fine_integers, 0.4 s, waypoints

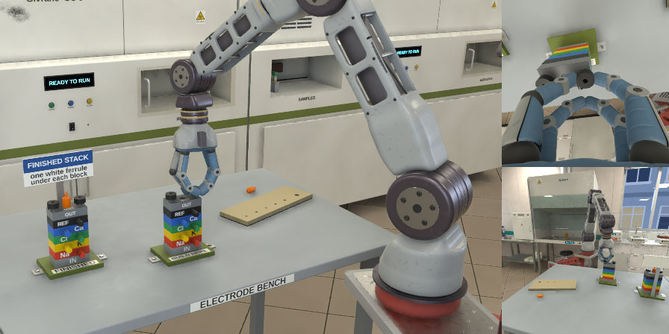R 647 -369 159, -1 14 -99, -98 -18 -1, 17, tips 19 -16 146, 18 17 146, -18 5 143, -18 -6 143. Base. Camera 900 1036 699, -24 -91 -32, -97 25 3
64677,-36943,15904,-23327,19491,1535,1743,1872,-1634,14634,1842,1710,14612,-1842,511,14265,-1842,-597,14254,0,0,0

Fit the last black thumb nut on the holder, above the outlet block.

65385,-36973,15815,-18792,23595,1261,275,1884,-29,13976,1842,-580,13620,-1842,-703,13667,-1842,569,13700,-3,-2,-1
